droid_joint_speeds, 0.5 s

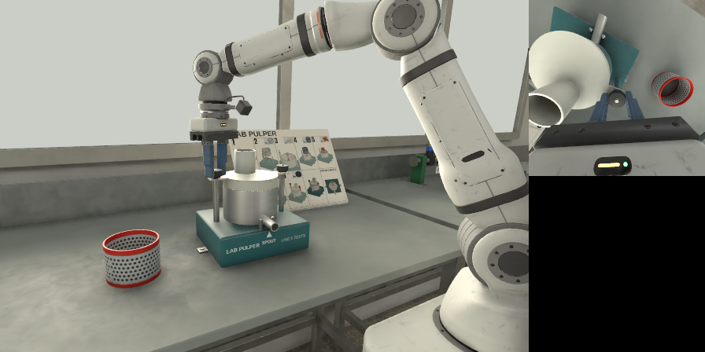R joints -38 22 82 0 75 9, 495 342 193, 0 0 -100, -49 87 0, 31. Torso joints 407. Camera -162 568 332, 86 -46 -21, -47 -88 2

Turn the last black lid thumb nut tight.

[0.00, 0.00, 0.01, 0.00, -0.01, 2.08, 0.79, 0.000]
